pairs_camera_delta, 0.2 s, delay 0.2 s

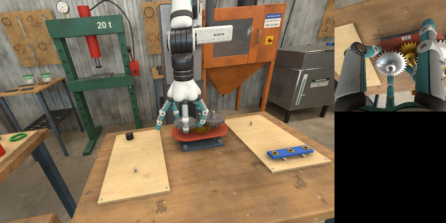R 62 34 538, 8 90 43, 53 33 -78, 78, tips 0 -46 147, 99 -32 141, 28 39 147, -27 38 147, -90 -29 144. Base. Camera 350, -8 -90 -43

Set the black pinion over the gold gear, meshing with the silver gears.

position x=+0 y=-7 z=-3 grip=+8 thumb thumb_x=+0 thumb_y=-5 thumb_z=+0 index index_x=+8 index_y=-3 index_z=-6 middle middle_x=+2 middle_y=+2 middle_z=+0 ring ring_x=-2 ring_y=+3 ring_z=+0 little little_x=-20 little_y=-7 little_z=-13 | base forward=+0 left=+0 turn_left=+0.0
